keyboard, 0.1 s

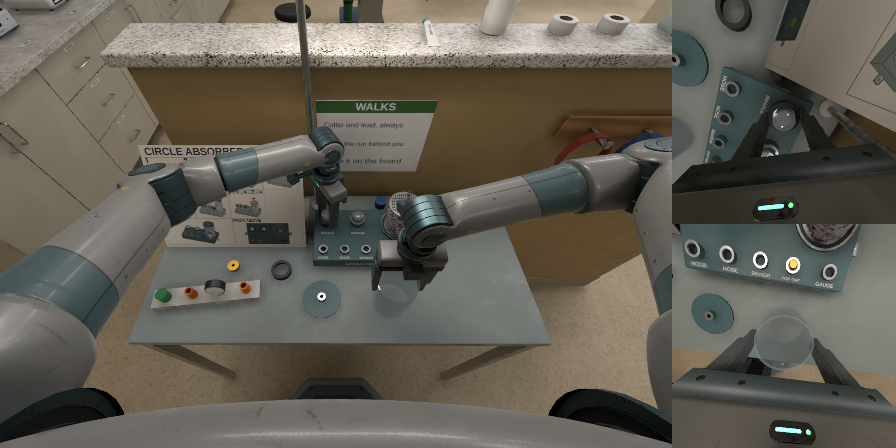R 147 640 269, -1 100 0, 100 1 0, 99. L -25 682 501, 0 100 -1, -51 1 86, 56. Base. Head 0 55. Camera 749, 0 82 57, 100 0 0

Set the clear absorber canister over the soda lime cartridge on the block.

R> x2 L> e12 x3
